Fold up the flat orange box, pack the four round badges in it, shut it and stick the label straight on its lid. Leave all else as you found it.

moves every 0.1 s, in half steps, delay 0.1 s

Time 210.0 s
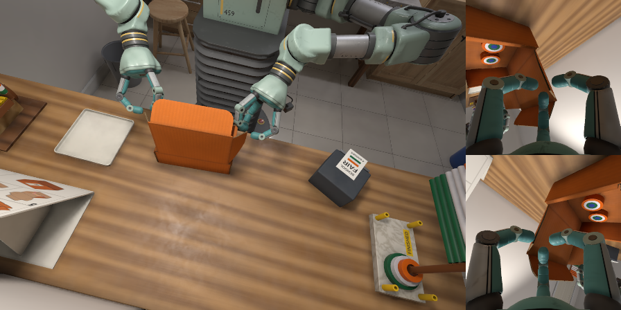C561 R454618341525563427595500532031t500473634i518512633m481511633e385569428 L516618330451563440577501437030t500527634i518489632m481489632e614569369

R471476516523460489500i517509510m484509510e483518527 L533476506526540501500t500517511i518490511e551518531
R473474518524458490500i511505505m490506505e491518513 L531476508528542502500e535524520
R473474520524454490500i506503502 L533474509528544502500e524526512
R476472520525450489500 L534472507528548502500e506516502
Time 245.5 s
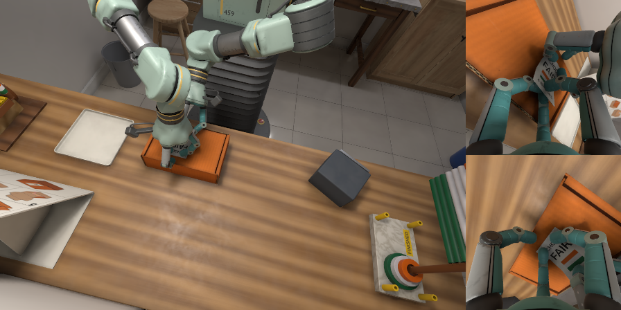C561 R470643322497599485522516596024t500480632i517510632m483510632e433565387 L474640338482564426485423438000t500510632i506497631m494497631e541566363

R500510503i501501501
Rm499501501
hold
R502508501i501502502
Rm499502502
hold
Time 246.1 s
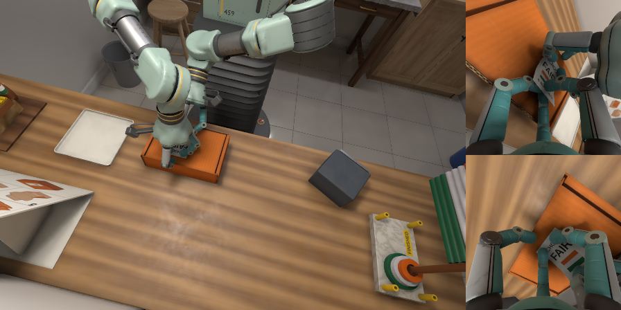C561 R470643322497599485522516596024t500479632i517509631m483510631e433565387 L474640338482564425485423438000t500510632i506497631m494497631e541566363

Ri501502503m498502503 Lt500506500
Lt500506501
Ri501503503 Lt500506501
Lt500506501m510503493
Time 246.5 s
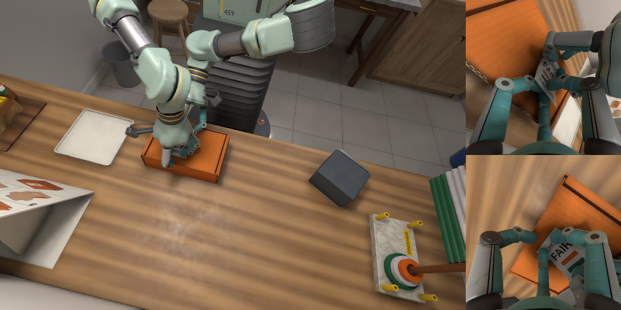C561 R470643322497599485522516596024t500479632i517510632m483510632e433565387 L474640338482564426485423438002t500515633i506500630m494500631e541566363

Ri501503503 Lt500506501
Rm497502503 Lt500507502
Lt500508503
Ri502502503 Lt500507503
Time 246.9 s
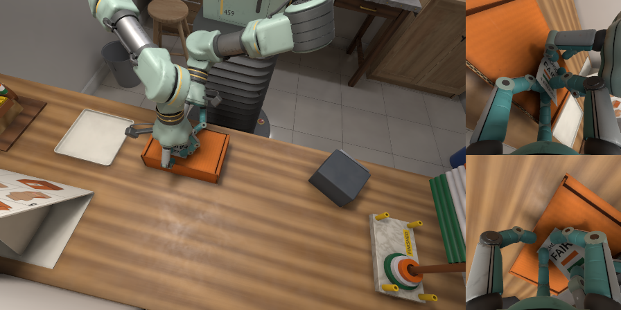C561 R470643322497599485522515596024t500479632i517510632m483510632e433565387 L474640338482564426485423438005t500520634i506501630m494501630e541566363

hold
Lt500504502
hold
Rm497501502
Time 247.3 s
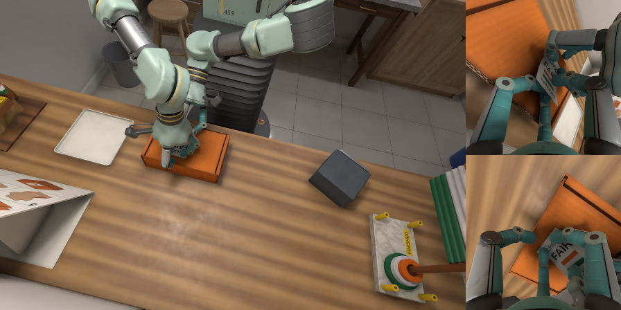C561 R470643322497599485522515596024t500479632i517510633m483511633e434565387 L474640338482564425485423438007t500523636i506501630m494501630e541566363

Rm496501502
Ri503502502
hold
Ri503502503 L502496504
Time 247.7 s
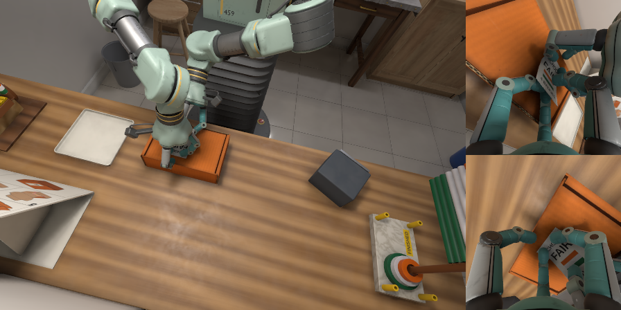C561 R470643322497599486522515596024t500479632i517510633m482510633e434565387 L474640338481564425485423438008t500524637i506501630m494501630e541566363

L504496505
L503496510
Ri503503503 L505494513
L506492519
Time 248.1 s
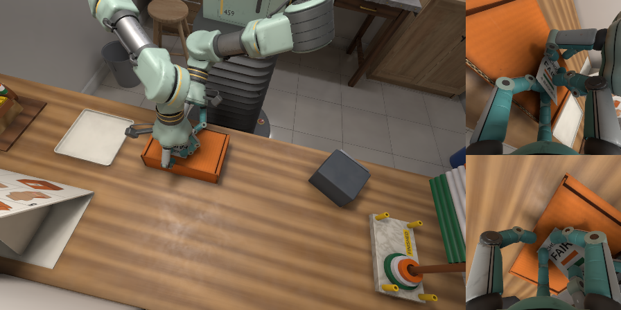C561 R470643322497599485522515596024t500479632i517510632m482510632e434565387 L474640339482564425485423438008t500524637i506501630m495501631e541566363

Ri504503503 L508488523
L508486530
Rm496502503 L511486537e488472514
L516496550504500498500e480468518
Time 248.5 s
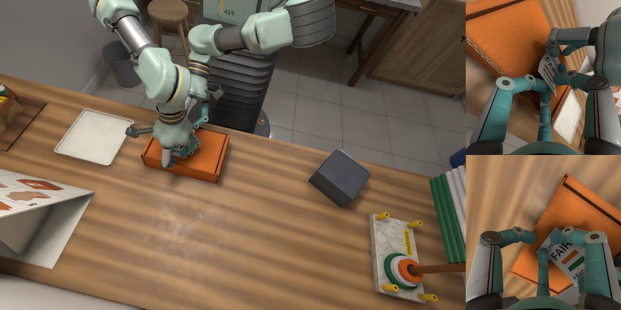C561 R470643322497599485522516596024t500479632i518510632m483510632e433565387 L475638344481564425485423438009t500526637i506501630m495501630e541564364

L522508562510498497500e482476514
L524516571512498496500
Ri504504504 L525520569512498496500
L523532558511498498500
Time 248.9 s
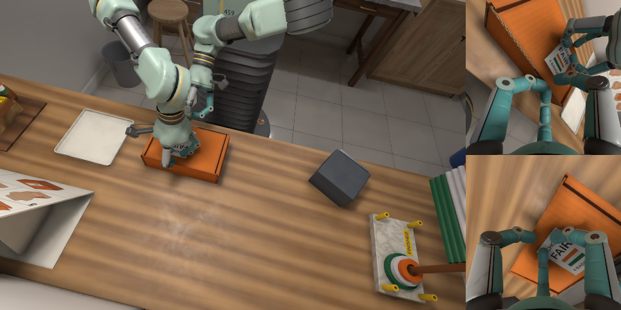C561 R470643322497599485522516596024t500479632i518510632m483510632e433565387 L479640355483568429484427434009t500526637i506501630m495501630e537559367

L517546542508498499500
L510558517506498499500
Rm495502504 L501562498
L496548482
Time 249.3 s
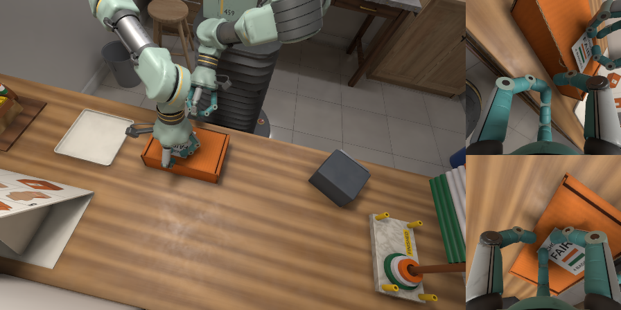C561 R470643322497599485522516596024t500479632i518510632m483510632e433565387 L481649361484571432484430430009t500526637i506501630m495501630e534564366

Ri504504505m495503504 L495530477
L498512482
hold
hold
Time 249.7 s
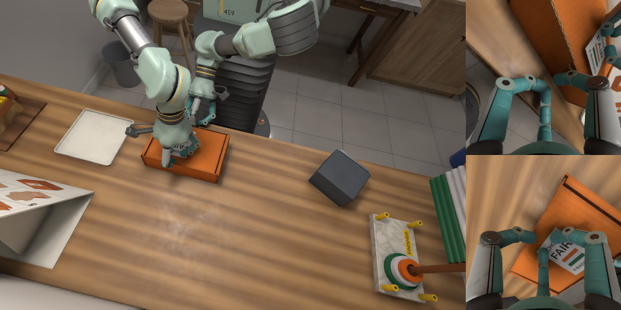C561 R470643322497599484522516596025t500479632i517510632m482510632e433565387 L480655358485572432484430430009t500526637i506501630m495501630e534570365

hold
L500498493
R502510504 L498498486
R504510512i505504504
R507512522 L500498490t500502499
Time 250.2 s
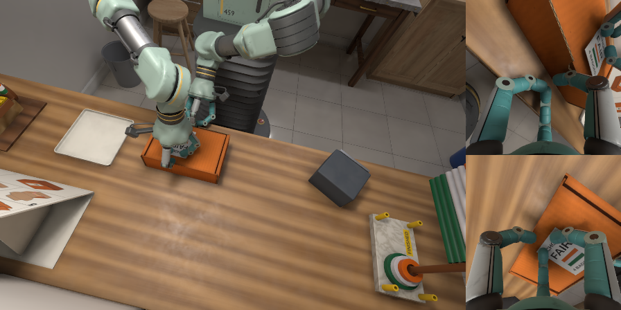C561 R470643322497599484522516596024t500479632i517510633m482510633e433565387 L480655357484572432484430430008t500525636i506501630m495501630e535570364

R506512529508500499500i505506504 Lt500505499
R507512532514500498500
R507514532520500497500
R508514533520500497500m497505503 Lt500508502
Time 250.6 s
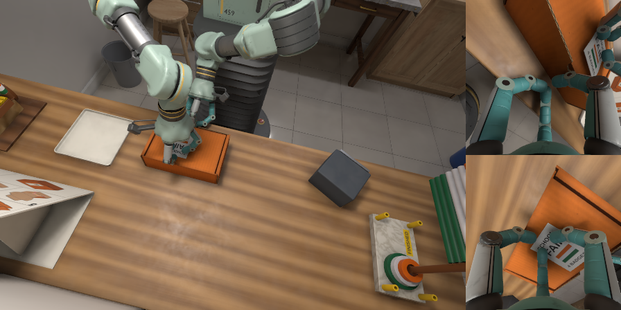C561 R470643325498599488522513597025t500479632i518509633m481509633e432564387 L480655357484571432484430431007t500523633i506501630m495501630e535570364

R508514533517500497500i504507504 Lt500509503
R509514536511500498500 Lt500511505
R509514539m498506504 Lt500511506
R508514537
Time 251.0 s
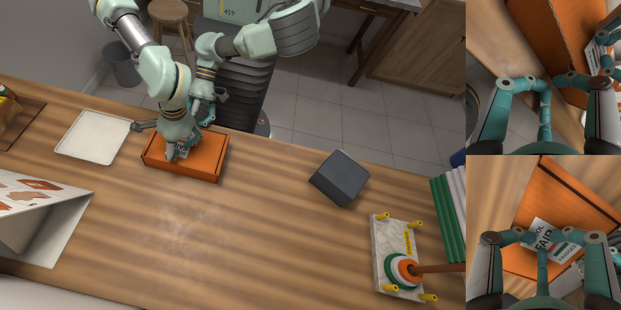C561 R472643330500600497522503597025t500479632i518509632m481509632e433565387 L480655357484571432484430431008t500525634i506501630m495501630e534570364

R507512535i505507504 Lt500509505
R507512535 Lt500505503
R509512536m497505503 Lt500502502
R509512536i504505504 Lt500499500
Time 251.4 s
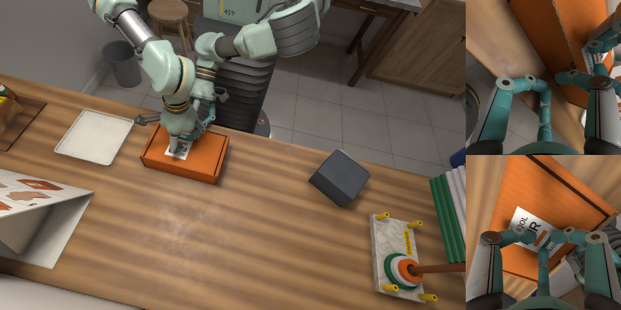C561 R473644336500600497522503597026t500479632i518511633m482510633e430563389 L480655357484571432484430431011t500529638i506501630m495501630e535570364

R506510526 Lt500497498
R503510517
Ri503504504
Rm497504503 Lt500501499
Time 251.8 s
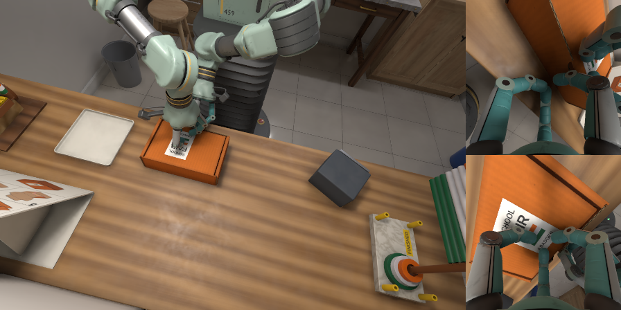C561 R474644340500600498522502597026t500479632i519512633m482511633e428562390 L480654356484571432484430431009t500525636i506501630m495501630e535570364

Rm497503503 Lt500503499
Lt500504499
R499506504t500495500i507506503m493505502 L504496501t500491498i505494502m495494501
R495484504t500488501i517511504m483510503 L521482515502500501500t500499499i517487502m482487502
R485456504498500499500t500485507i528517513m472517513 L544466528506500502500t500508499i523484504m477484504
R466430510495504497500t500475514i533519512m470517512e468458531 L570450523512500504500t500515505i527483513m473483513e576456486
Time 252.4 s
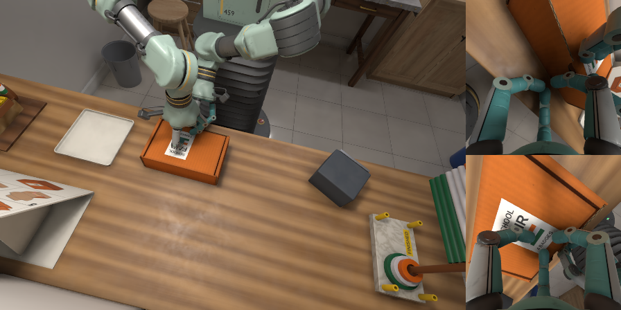C561 R474643340500600498522502598037t500474633i522515634m477515634e428562390 L481654356484572432484430430013t500521633i510496631m490496631e536569364

R447418519490506493500t500478512i518509508m483509508 L588440501517500507500t500526514i523486513m478486513e623454479
R432418527487510494500i504500502m496501502 L599436485519500508500t500523512i518489509m482488509
R424424532484510491500i496496501m503497501 L601434478521498508500i511493504m489493504
R422430541481512492500 L598430476524496507500
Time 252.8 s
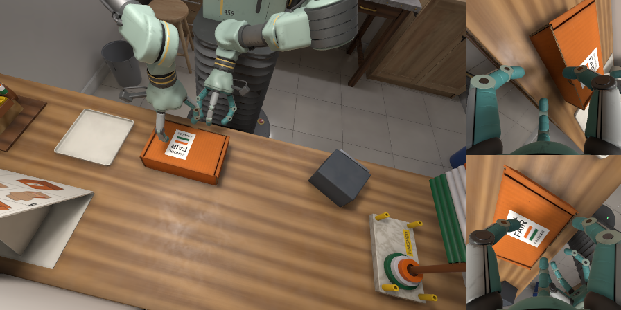C561 R465630342503600493525506597095t500449647i550530647m451529646e419553398 L495644358481577439486436424076t500547645i540478645m460478645e554561361

R425438554481514492500 L591424472529494508500m497498501
R429450572479518492500i499499500 L582416470530490509500
R437464585475520494500 L576410468533486509500
R442476596473520496500 L570406466536484508500e619476547
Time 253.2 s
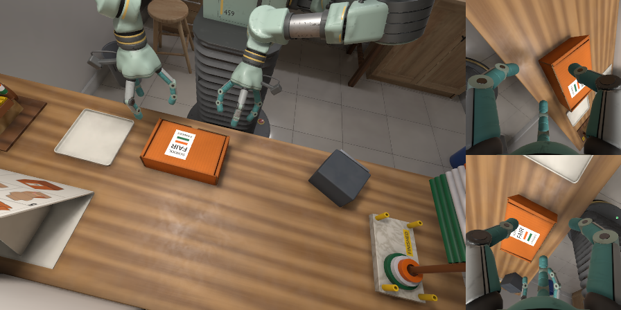C561 R451619351507598480535516592091t500447647i547527647m454527647e402549416 L512631353479585452492450414089t500553646i545474646m454474647e587556363

R450484595475520497500 L562410468536484508500e591478545
R468490566485514497500 L542436478525490506500
R487496532
R498498506500502500500
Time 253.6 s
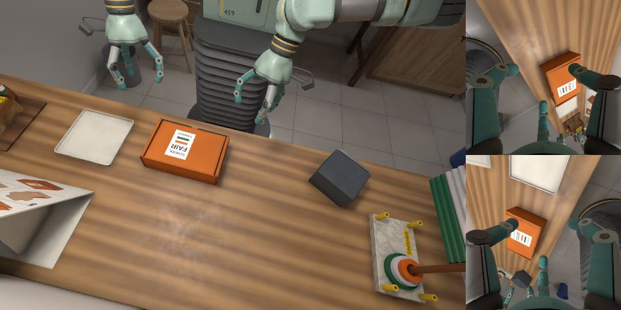C561 R442615367506593464546529584090t500447647i546527647m454527647e388551436 L523616348478592469503468405090t500553646i545474646m454474647e606552371

hold
L502500501500498500500
hold
hold
